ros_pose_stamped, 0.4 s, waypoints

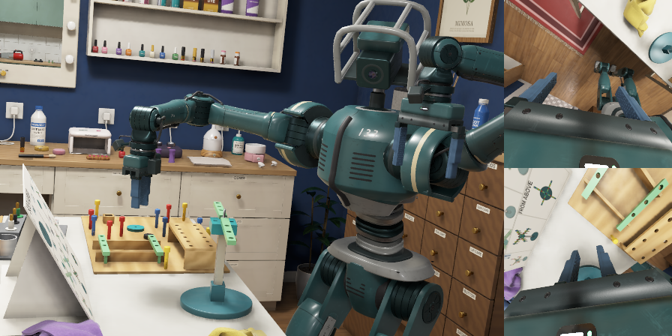R 489 -333 196, 0 2 -100, -87 -49 -1, 32. L 297 349 417, 0 0 -100, 0 -100 0, 110. Base. Camera 1362 1087 603, -65 -74 -17, -76 64 10
right_pose: {position: {x: 0.4886, y: -0.3328, z: 0.1964}, orientation: {x: -0.864, y: 0.504, z: 0.004, w: 0.011}}
right_gripper: {position: 0.0321}
left_pose: {position: {x: 0.2972, y: 0.3489, z: 0.4174}, orientation: {x: 1.000, y: 0.000, z: 0.000, w: 0.000}}
left_gripper: {position: 0.1100}
base: {forward: 0.0000, left: 0.0000, turn_left: 0.000}

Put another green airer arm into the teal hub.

right_pose: {position: {x: 0.5012, y: -0.4217, z: 0.1588}, orientation: {x: -0.668, y: 0.744, z: 0.001, w: 0.007}}
left_pose: {position: {x: 0.2973, y: 0.3490, z: 0.4177}, orientation: {x: 1.000, y: 0.000, z: 0.000, w: 0.000}}
